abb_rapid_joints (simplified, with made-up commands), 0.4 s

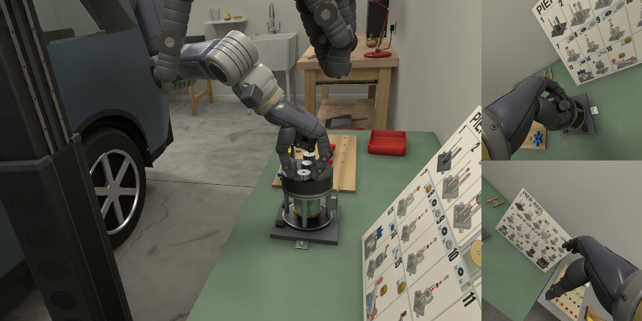R joints 92 49 -53 121 60 -100 1, 369 -393 1248, 0 0 -100, 100 0 0, 96, tips 15 -12 123, 21 106 124, 4 106 125, -13 107 122, -28 104 102. L joints -29 17 -26 81 -24 -78 60, 432 -65 993, -1 0 -100, -100 -7 1, 26, tips 15 -25 124, 24 -66 126, 6 -66 126, -10 -43 56, -22 -42 51. Torso joints 817. Base. Camera 389 -649 1288, -11 90 -42, 99 8 -8
T_ROB_R: MoveAbsJ [92.5,49.0,-52.8,120.6,60.5,-99.7,0.9], v10, fine, tool0;
T_ROB_R: g_MoveTo 96.0;
T_ROB_R: Set_thumb [14.9,-12.0,123.1];
T_ROB_R: Set_index [21.1,105.6,124.2];
T_ROB_R: Set_middle [3.9,106.3,125.3];
T_ROB_R: Set_ring [-12.6,106.7,121.6];
T_ROB_R: Set_little [-28.2,104.3,102.2];
T_ROB_L: MoveAbsJ [-28.7,17.1,-25.7,81.4,-24.1,-77.8,59.9], v10, fine, tool0;
T_ROB_L: g_MoveTo 25.6;
T_ROB_L: Set_thumb [14.9,-25.4,124.4];
T_ROB_L: Set_index [24.1,-65.6,125.5];
T_ROB_L: Set_middle [6.4,-66.4,125.6];
T_ROB_L: Set_ring [-9.9,-42.9,55.7];
T_ROB_L: Set_little [-21.8,-41.5,51.2];
Set_torso [817.0];
Set_base [0.0,0.0,0.0];

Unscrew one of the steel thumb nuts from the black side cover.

T_ROB_R: MoveAbsJ [92.4,49.1,-52.8,120.4,60.4,-99.6,0.7], v10, fine, tool0;
T_ROB_L: MoveAbsJ [-14.3,11.9,-24.9,86.9,4.4,-60.6,1.0], v150, fine, tool0;
T_ROB_L: g_MoveTo 27.1;
T_ROB_L: Set_thumb [15.3,-25.7,124.4];
T_ROB_L: Set_index [24.1,-67.8,125.5];
T_ROB_L: Set_middle [6.4,-67.1,125.5];
T_ROB_L: Set_ring [-9.9,-41.9,59.7];
T_ROB_L: Set_little [-21.8,-40.5,54.2];
Set_base [0.1,0.0,0.0];
